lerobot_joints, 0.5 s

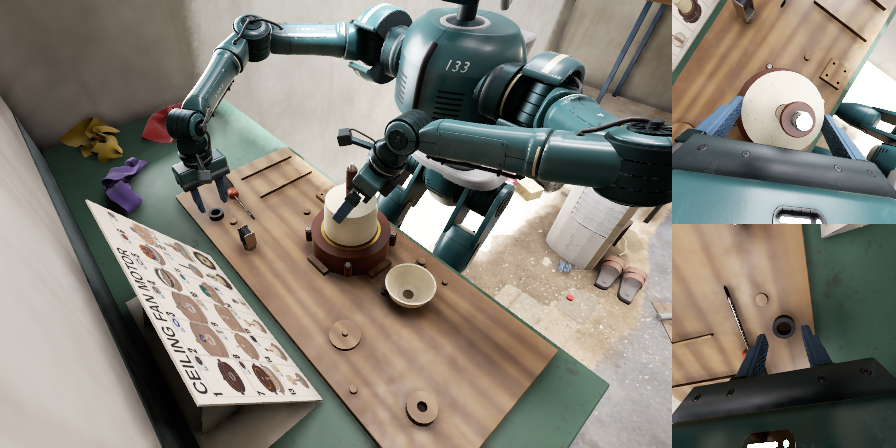R joints 99 35 -114 70 -76 74 -57, 570 -253 883, 0 1 -100, 100 -3 0, 47. L joints 112 42 -108 125 -84 51 11, 384 47 978, 16 -44 -89, -94 -33 -1, 107. Torso joints 359. Base. Camera 784 460 1485, -46 -54 -71, -75 66 -1
{"right_j1.pos": 98.7, "right_j2.pos": 35.0, "right_j3.pos": -114.3, "right_j4.pos": 70.1, "right_j5.pos": -75.7, "right_j6.pos": 74.2, "right_j7.pos": -56.8, "right_grip.pos": 43, "left_j1.pos": 111.5, "left_j2.pos": 42.4, "left_j3.pos": -107.9, "left_j4.pos": 125.4, "left_j5.pos": -84.1, "left_j6.pos": 51.3, "left_j7.pos": 10.7, "left_grip.pos": 97, "t1.pos": 359.3, "forward.pos": 0.0, "left.pos": 0.0, "turn_left.pos": 0.0}

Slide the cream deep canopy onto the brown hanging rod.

{"right_j1.pos": 97.9, "right_j2.pos": 34.8, "right_j3.pos": -114.6, "right_j4.pos": 70.0, "right_j5.pos": -76.2, "right_j6.pos": 73.2, "right_j7.pos": -56.3, "right_grip.pos": 43, "left_j1.pos": 111.6, "left_j2.pos": 42.4, "left_j3.pos": -107.9, "left_j4.pos": 125.3, "left_j5.pos": -84.1, "left_j6.pos": 51.3, "left_j7.pos": 10.7, "left_grip.pos": 100, "t1.pos": 359.3, "forward.pos": 0.0, "left.pos": -0.1, "turn_left.pos": 0.0}
